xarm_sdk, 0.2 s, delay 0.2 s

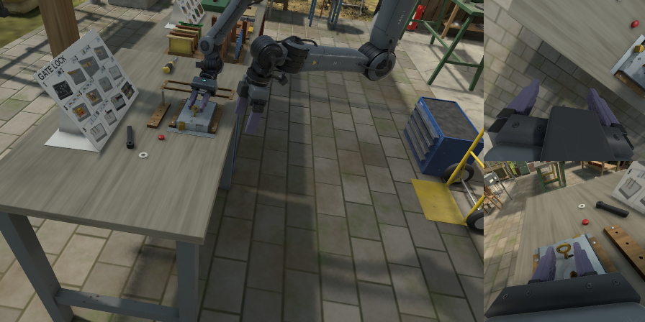R 521 -66 73, 48 75 -46, 84 -55 -2, 36. L 440 253 215, 18 0 -98, 0 -100 0, 94. Base. Camera 750 1040 761, -29 -71 -64, -95 30 10
right.set_servo_cartesian([521.0, -65.7, 72.8, -178.1, -62.4, 55.3])
right.set_gripper_position(326)
left.set_servo_cartesian([440.0, 252.7, 215.5, 179.9, -10.1, 0.0])
left.set_gripper_position(850)
base.move(0.0, 0.0, 0.0)

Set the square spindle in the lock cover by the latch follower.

right.set_servo_cartesian([521.1, -66.1, 118.5, -178.1, -62.4, 55.3])
base.move(0.1, 0.1, 0.0)
